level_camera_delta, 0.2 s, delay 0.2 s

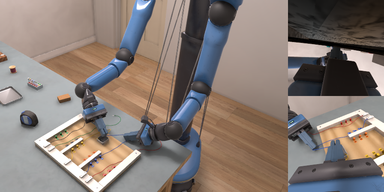R -127 765 790, 50 45 -74, -83 0 -56, 2. L -28 803 809, -84 47 26, -31 -2 -95, 0. Camera 821, 3 58 81, 100 -6 0

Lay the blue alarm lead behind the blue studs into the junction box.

R498504500500500500498 L505466492500500500501
